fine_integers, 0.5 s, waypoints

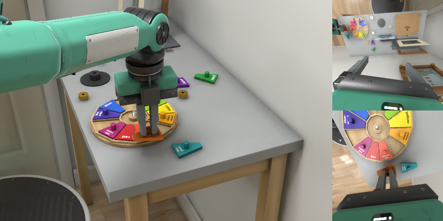R 472 -342 864, 0 0 -100, 99 14 0, 11. L 516 86 1308, 0 0 -100, 0 100 0, 110. Camera 425 -1093 1383, 9 84 -54, 99 -13 -2
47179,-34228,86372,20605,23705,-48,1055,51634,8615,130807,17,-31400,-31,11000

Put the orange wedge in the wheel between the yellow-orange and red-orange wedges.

48989,-28272,86300,28399,13388,85,0,51613,8609,130821,12,-31410,-15,11000
